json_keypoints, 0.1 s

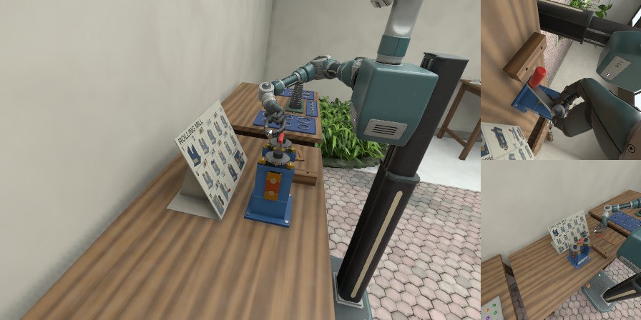R 374 -89 941, 24 87 -44, -97 24 -5, 17, tips 15 32 123, 23 64 125, 4 64 125, -10 43 56, -22 41 51. Base. Camera 306 910 1362, 15 -86 -49, -97 -22 8
{"arm": {"points": [345.9, -193.0, 993.7, 392.4, -93.4, 942.1, 356.1, -84.5, 940.1], "thumb": [14.6, 31.7, 123.5], "index": [23.4, 64.5, 125.2], "middle": [4.5, 63.8, 125.1], "ring": [-10.3, 43.0, 55.7], "little": [-21.8, 41.3, 50.9]}, "base": [0.0, 0.0, 0.000]}

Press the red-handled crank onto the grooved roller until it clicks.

{"arm": {"points": [339.3, -147.0, 968.7, 366.5, -34.0, 936.5, 344.5, -32.1, 932.6], "thumb": [18.8, 64.1, 109.0], "index": [21.0, 46.1, 118.1], "middle": [5.1, 47.3, 117.5], "ring": [-10.6, 43.3, 55.5], "little": [-21.4, 41.3, 50.9]}, "base": [0.0, -0.1, 0.000]}
